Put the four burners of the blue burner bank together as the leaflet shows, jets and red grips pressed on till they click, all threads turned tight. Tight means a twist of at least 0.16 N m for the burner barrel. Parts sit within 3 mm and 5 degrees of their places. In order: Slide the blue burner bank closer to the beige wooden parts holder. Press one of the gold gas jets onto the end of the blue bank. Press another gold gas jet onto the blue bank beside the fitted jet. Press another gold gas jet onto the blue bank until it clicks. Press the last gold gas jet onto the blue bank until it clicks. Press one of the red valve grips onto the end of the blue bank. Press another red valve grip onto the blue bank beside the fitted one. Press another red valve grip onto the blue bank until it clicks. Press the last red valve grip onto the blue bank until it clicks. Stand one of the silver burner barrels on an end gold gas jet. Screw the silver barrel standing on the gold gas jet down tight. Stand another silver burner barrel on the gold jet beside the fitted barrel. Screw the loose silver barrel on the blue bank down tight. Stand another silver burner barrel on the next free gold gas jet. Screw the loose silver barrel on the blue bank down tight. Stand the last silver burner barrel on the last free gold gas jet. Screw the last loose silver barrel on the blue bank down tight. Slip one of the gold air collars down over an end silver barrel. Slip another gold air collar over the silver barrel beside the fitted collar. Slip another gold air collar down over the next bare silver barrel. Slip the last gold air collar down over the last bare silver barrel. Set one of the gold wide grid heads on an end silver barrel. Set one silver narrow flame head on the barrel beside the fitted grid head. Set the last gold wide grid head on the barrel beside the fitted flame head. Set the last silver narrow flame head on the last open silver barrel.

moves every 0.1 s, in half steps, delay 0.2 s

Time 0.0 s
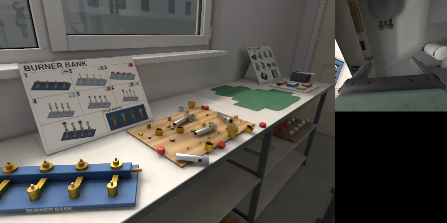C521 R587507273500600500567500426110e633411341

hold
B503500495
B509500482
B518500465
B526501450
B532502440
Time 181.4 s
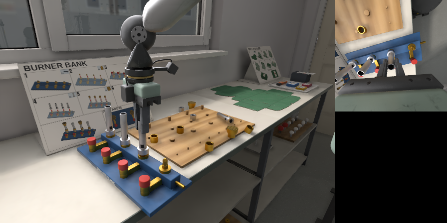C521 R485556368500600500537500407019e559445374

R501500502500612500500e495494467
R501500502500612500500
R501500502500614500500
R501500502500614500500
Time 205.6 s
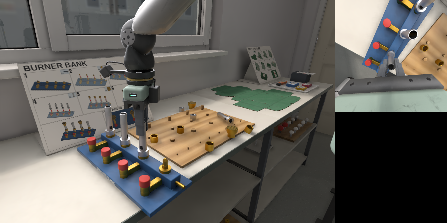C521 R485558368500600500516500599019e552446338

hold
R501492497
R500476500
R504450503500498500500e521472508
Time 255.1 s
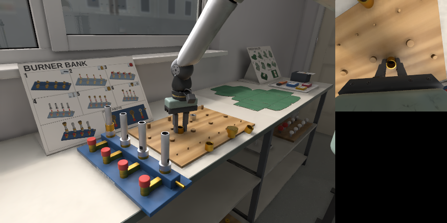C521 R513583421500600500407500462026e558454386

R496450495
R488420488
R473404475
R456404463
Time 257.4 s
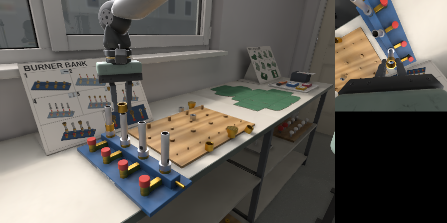C521 R469547382500600500407500462026e549453359

R502522499
R500532500
R501542502
R501550502e489522510
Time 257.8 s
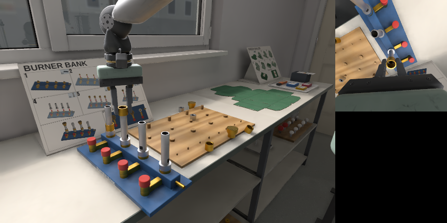C521 R470552382500600500407500462026e548455359

R501556502e487528510
R499554503
R501546502
R501534502
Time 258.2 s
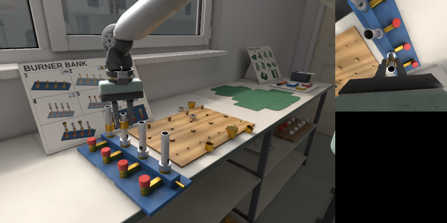C521 R470563382500600500407500462026e545461361

R501524502
hold
hold
R500500500
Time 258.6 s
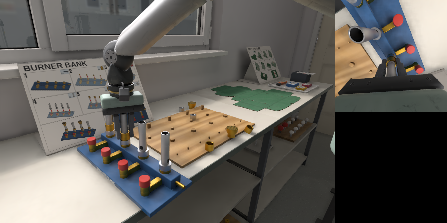C521 R470569382500600500407500463026e544463361

hold
hold
hold
R500500500500500500514
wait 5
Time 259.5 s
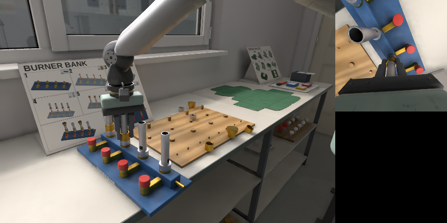C521 R470569382500600500407500463040e544463361

hold
R500488500
R499470503
R499436503
R503406501
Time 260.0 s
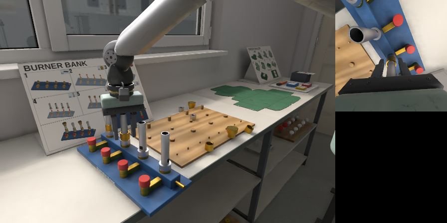C521 R470568382500600500407500463040e544462361

R518394500
R539400503500500500503
R573428510
R604460515
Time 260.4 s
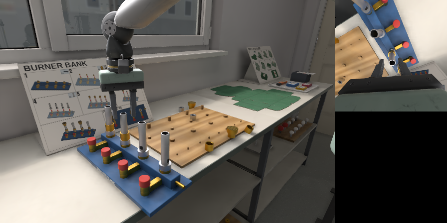C521 R472547383500600500407500462040e552448359

R619486517
R620504516
R620520516
R618532515
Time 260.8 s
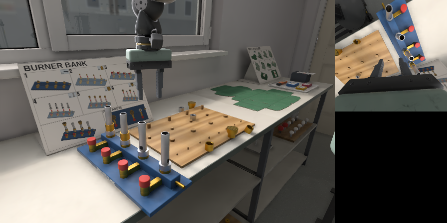C521 R495540386499600500407499462043e569431359

R611548514
R602564514
R586582512
R569592509
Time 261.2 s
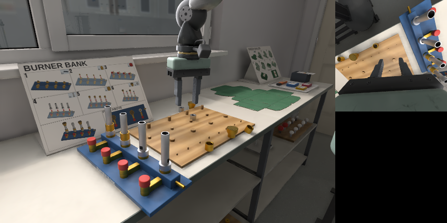C521 R521549389499600500407499462043e577425361

R546594505
R526582503
R510560502
R504538500
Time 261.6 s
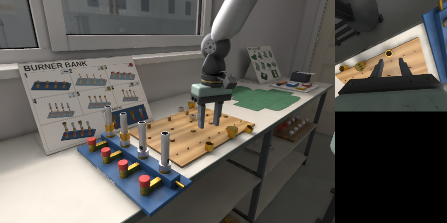C521 R534568391500600500407500463043e570432368

R502518499
R500506500
hold
hold
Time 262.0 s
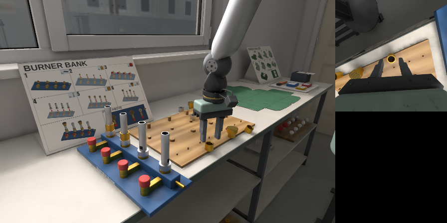C521 R535576391500600500407500462043e567435370

hold
R500510500
R499520498
R497526499
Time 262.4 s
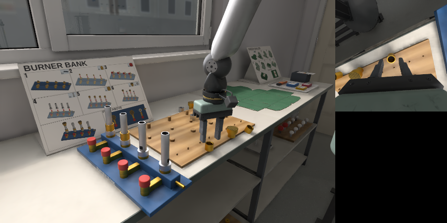C521 R535577391500600500407500463043e567436370

R498528501
R500524500
R500514500
R500506500
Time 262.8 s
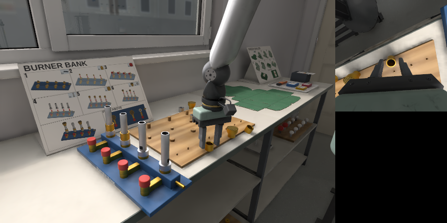C521 R535582391500600500407500463043e563440372

R500502500
hold
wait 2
R500500500500498500460
R500500500500498500460
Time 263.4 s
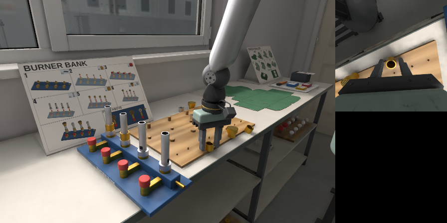C521 R535583391500600500407500463043e563440373

R500500500500500500473
hold
R500492500
R500476500
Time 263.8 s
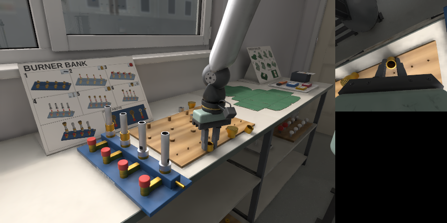C521 R535583391500600500408500462026e563440373

R495450498e528466484
R486424493e540452472
R471408485e542450458
R451404477e535458452
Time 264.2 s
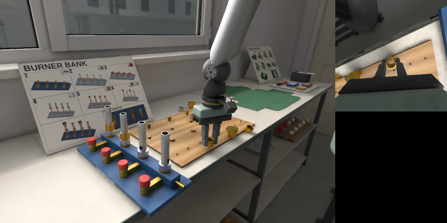C521 R534575391500600500408500462026e569433369

R433414470
R421428464
R411442458
R403456455
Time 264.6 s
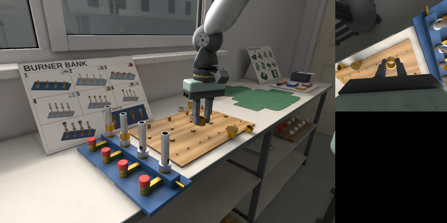C521 R522555385500600500407500462026e574427359

R399470455
R399480455
R409488457501500502500
R423498464
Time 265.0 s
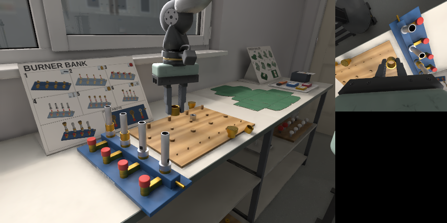C521 R500546375500600500407500462026e566432353

R446506475
R472514487
R488512494
hold
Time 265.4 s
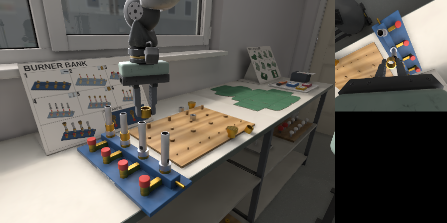C521 R485546368500600500407500462026e559438350

hold
hold
hold
hold
R500504500
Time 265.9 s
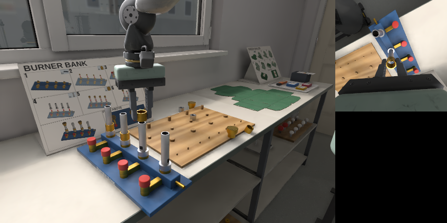C521 R485547368500600500407500462026e558439350

R499508503
R501516502
R500522500
R499532498
R499542503
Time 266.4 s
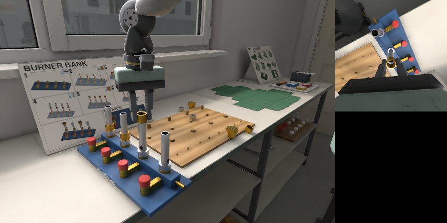C521 R485550368500600500408500462026e557440350

R501552502
R501556502
R499554503
R499546503
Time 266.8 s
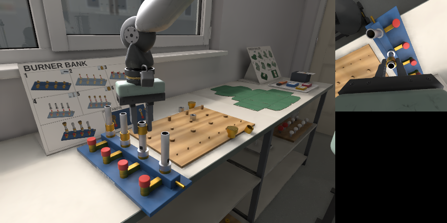C521 R485560368500600500407500462026e553446351

R499534503
R501522502
R499510503
R499504503
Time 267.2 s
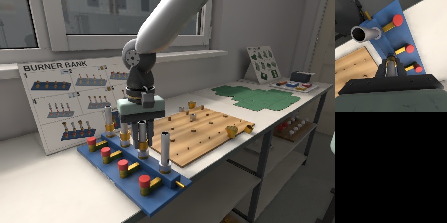C521 R485569368500600500407500462026e550450351

hold
hold
R500500500
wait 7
R500500500500500500514
hold
hold
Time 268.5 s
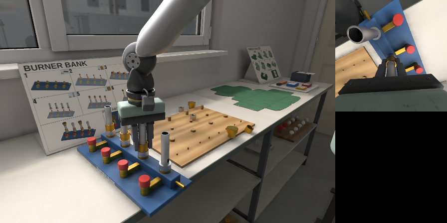C521 R485570368500600500407500462026e550450351

hold
R500496500
R500484500
R500464500
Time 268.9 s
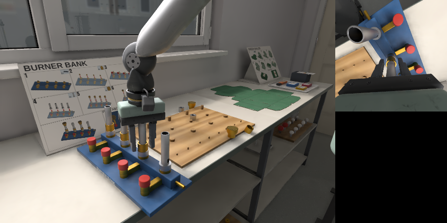C521 R485569368500600500407500462040e550450351

R498432501
R504404503
R515392508
R530396517500500500503
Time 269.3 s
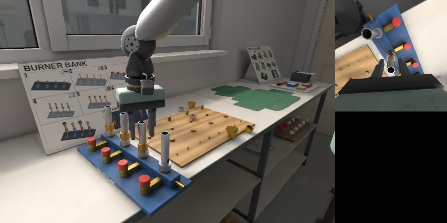C521 R485555368499600500407500462040e556442350

R557418532498500501500
R585444548496500502500
R595464557496498502500
R600476557496498502500
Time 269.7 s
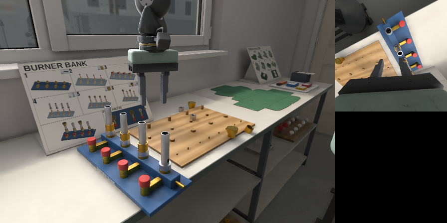C521 R497536375498600499408498462043e570428352

R603486558496500502500
R603494559496500500500
R601502558496498500500
R601508558496498502500
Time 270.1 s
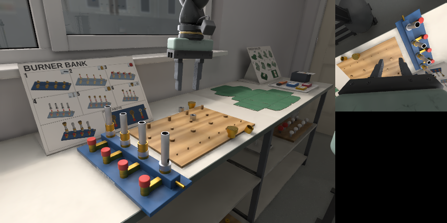C521 R520533388496600496408495461043e586419357

R603512558496500502500
R603518558496500502500
R600528557496500502500
R597534556496498502500
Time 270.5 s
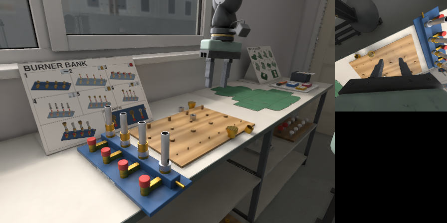C521 R543536401495600493408492461043e596415362

R595544555496498502500
R594552553496500502500
R586564550496500502500
R579576545e500530580
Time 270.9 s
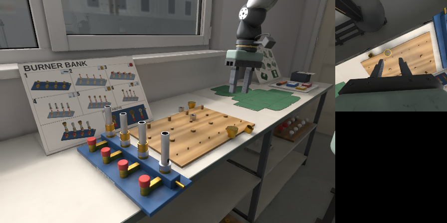C521 R564545413492599490409489460043e599416371

R565588538498498501500e498540589
R551592529
R531586519
R515572508500500500500
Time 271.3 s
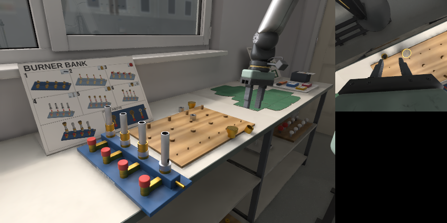C521 R579564421492599488409487460043e599425390

R505550502
R503530501
R501512502
hold
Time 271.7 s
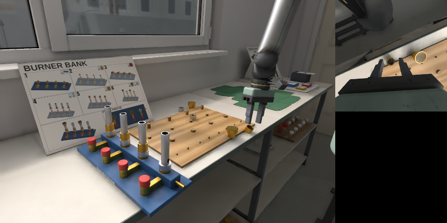C521 R581576423492599487409487460043e597433401

hold
R499500498
hold
R500500500
hold
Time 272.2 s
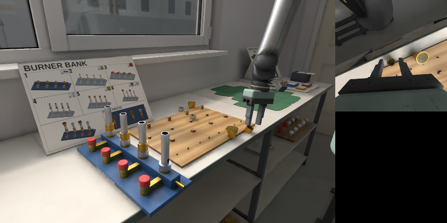C521 R581577423492599488409487460043e597433401

hold
R497502504483500488500
R496502506467500473500
R494502507462498467500
R498502505465500468500
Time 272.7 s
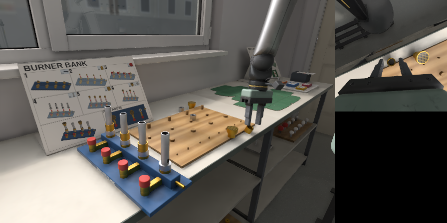C521 R581577423501597475408491461043e589438401

R498510505475500476500
R498518501485500487500
R502522499
R500524500
